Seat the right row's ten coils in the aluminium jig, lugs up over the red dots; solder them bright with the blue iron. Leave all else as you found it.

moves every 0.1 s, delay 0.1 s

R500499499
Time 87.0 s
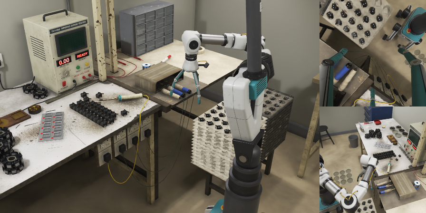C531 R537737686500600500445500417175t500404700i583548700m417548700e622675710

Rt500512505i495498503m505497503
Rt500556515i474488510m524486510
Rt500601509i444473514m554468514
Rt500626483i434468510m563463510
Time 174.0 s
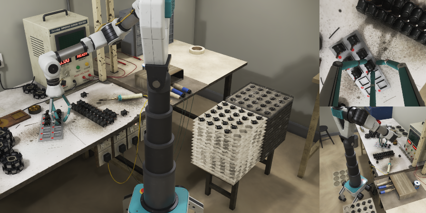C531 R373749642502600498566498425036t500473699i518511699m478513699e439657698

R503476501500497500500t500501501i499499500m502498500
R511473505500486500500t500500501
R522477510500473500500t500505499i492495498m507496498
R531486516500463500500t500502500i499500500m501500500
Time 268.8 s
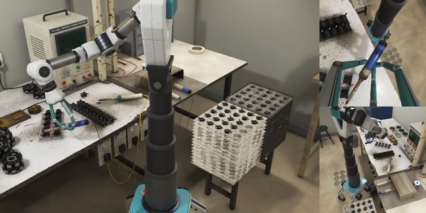C531 R397733602534594495486500401011t500475698i503505699m497505699e434660671

R500505499
R500510499
R501513499
R501510499
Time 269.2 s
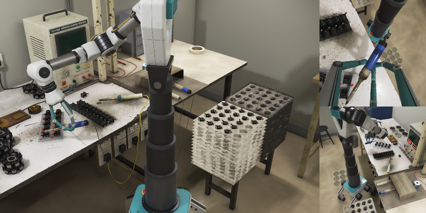C531 R397735602534594495486500401011t500475698i503505699m497505699e434660670

R501506499
hold
hold
hold
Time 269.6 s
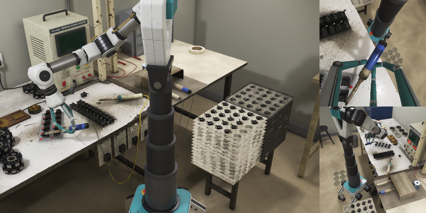C531 R397738602534594495485500401011t500475698i503505699m497505699e434661670

hold
hold
hold
hold
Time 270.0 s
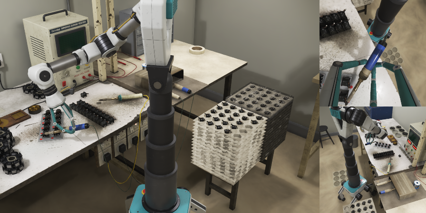C531 R397738602534594495486500401011t500475698i503505699m497505699e434661670

hold
hold
hold
hold
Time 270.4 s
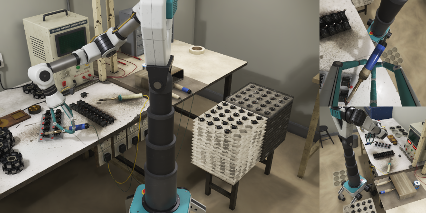C531 R397738602534594495486500401011t500475698i503505699m497505699e434661670

hold
hold
hold
hold
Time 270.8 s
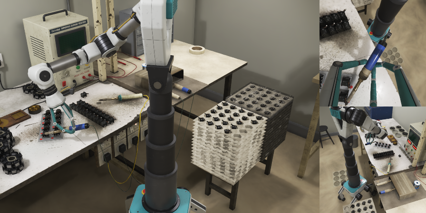C531 R397738602534594495486500401011t500475698i503505699m497505699e434661670

hold
hold
hold
R501497500
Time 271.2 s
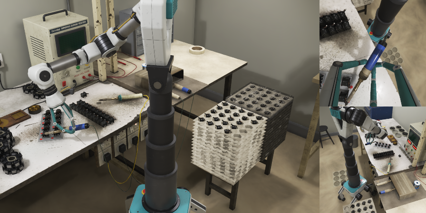C531 R397738602534594495485500401011t500475698i503505699m497505699e434661670

R505490503e503502506
R510482509
R523483523
R535489537
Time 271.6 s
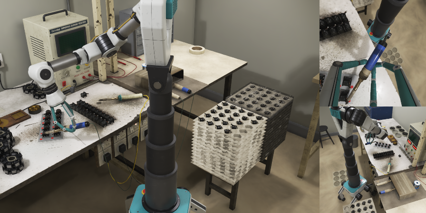C531 R398735603534594495486500401011t500475698i503505699m497505699e435662671

R545496547
R547499549
R546504547
R541511542
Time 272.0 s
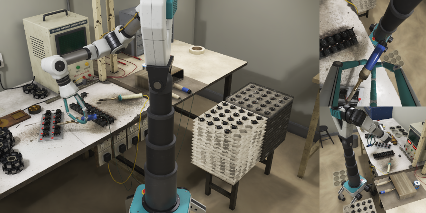C531 R411733617533594495485500401011t500475698i503505699m497505699e445664689

R528521528
R515529513
R505527502
R501520499
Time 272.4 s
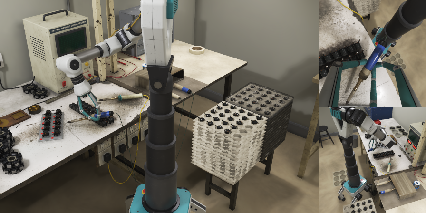C531 R423739629534594495485500401011t500475698i503505699m497505699e456665699

R500510499
hold
hold
hold
